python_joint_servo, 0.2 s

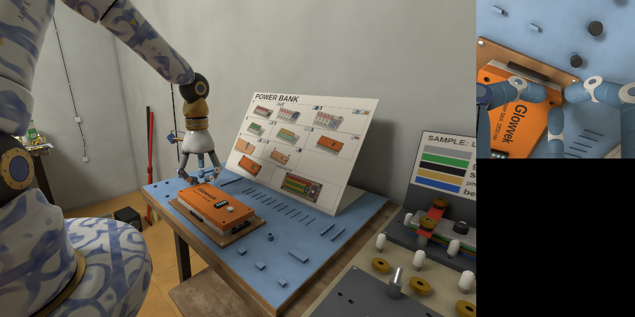R joints -69 33 -46 114 32 46 0, 412 216 909, 0 -1 -100, 100 9 0, 22, tips 0 -19 133, 16 9 132, -16 9 132. Torso joints 530. Base. Camera 197 -349 1184, 48 81 -33, 86 -51 -1
arm.servo_j([-1.211, 0.570, -0.811, 1.996, 0.550, 0.811, -0.001])
arm.gripper.move(0.022)
arm.move_thumb(0.000, -0.019, 0.133)
arm.move_index(0.016, 0.009, 0.132)
arm.move_middle(-0.016, 0.009, 0.132)
torso.move(0.530)
base.move(0.000, 0.000, 0.000)

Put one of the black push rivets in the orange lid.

arm.servo_j([-1.225, 0.610, -0.779, 1.934, 0.570, 0.827, -0.020])
arm.gripper.move(0.023)
arm.move_thumb(0.000, -0.019, 0.132)
arm.move_index(0.017, 0.010, 0.132)
arm.move_middle(-0.017, 0.010, 0.132)
torso.move(0.529)
